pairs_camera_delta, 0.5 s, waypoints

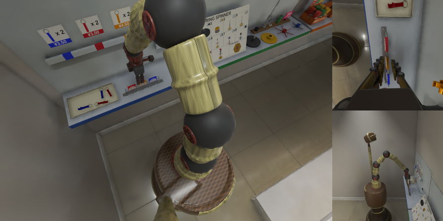R -163 -189 899, -8 30 95, -43 -87 24, 22. Base. Camera 825, 0 -45 -89

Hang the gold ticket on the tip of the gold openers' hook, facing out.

position x=-4 y=+12 z=+36 rotation rx=+0.3 ry=+0.5 rz=-0.2 | base forward=+0 left=+0 turn_left=+0.0
